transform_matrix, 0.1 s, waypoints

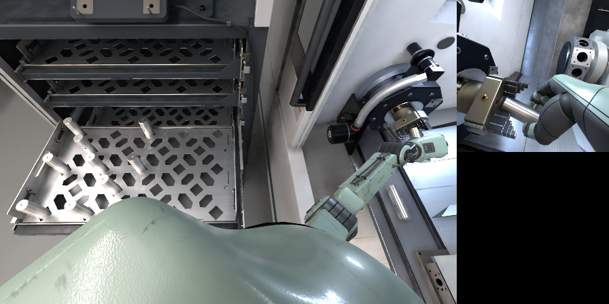R 930 -146 145, 65 -2 -76, 54 -69 49, 32, tips 19 32 148, 31 83 150, 8 82 150, -13 49 72. Base. Head 45 57. Camera 79 48 811, 38 38 -84, 71 -71 0
matrix: 0.530 0.539 0.654 0.930 0.726 -0.688 -0.022 -0.146 0.438 0.486 -0.756 0.145; gripper: 0.032; thumb: 0.019 0.032 0.148; index: 0.031 0.083 0.150; middle: 0.008 0.082 0.150; ring: -0.013 0.049 0.072
base: 0.000 0.000 0.000
head: 0.784 0.996

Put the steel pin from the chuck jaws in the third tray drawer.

matrix: 0.555 0.569 0.607 0.929 0.750 -0.658 -0.069 -0.144 0.360 0.493 -0.792 0.149; gripper: 0.017; thumb: 0.022 0.056 0.140; index: 0.029 0.066 0.146; middle: 0.007 0.068 0.145; ring: -0.013 0.050 0.071
head: 0.781 0.995
